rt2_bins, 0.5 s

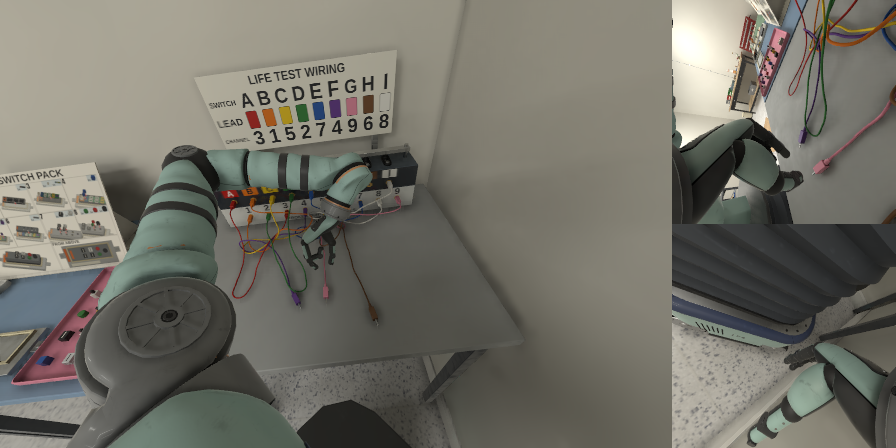R 57 -299 383, -21 -43 -88, 50 72 -47, 81, tips 13 -10 103, 18 89 104, 3 90 105. L 326 312 938, -21 -35 -91, 85 -53 0, 12, tips 13 -22 104, 13 -57 105, 6 -37 62. Base. Head 41 37. Camera 138 58 1346, 51 52 -68, 65 -76 -10

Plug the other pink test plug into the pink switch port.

0 128 128 128 128 128 128 0 128 128 128 128 128 128 128 128 128 116 122 97 132 127 85 215 128 128 128 128 128 128 128 128 128 128 128 128 128 128
